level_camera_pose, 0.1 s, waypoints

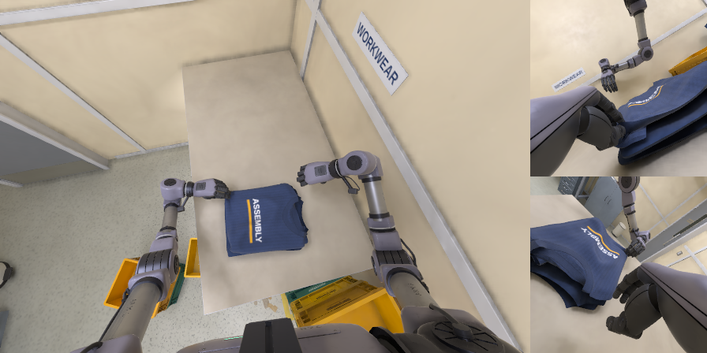R 180 679 240, -2 98 17, -99 0 -11, 31, tips 15 23 124, 23 70 125, 5 70 125, -13 70 122, -33 71 109. L -175 766 202, 65 76 -3, -76 65 -8, 0, tips 16 -47 121, 21 -59 126, 5 -58 126, -11 -50 122, -29 -51 109. Base. Camera 834, 0 93 36, 100 0 0
R545670310498598517401500489031t500500500i500500500m500500500r500500500l500500500 L456692301565576497424565492000t500500500i500500500m500500500r500500500l500500500 B500500500

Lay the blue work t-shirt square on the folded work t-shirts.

R545670310498599517401500489031i500498500 L456691301560580498420560492000t499502500i499507497m500503499r499493500l499495500 B499500500
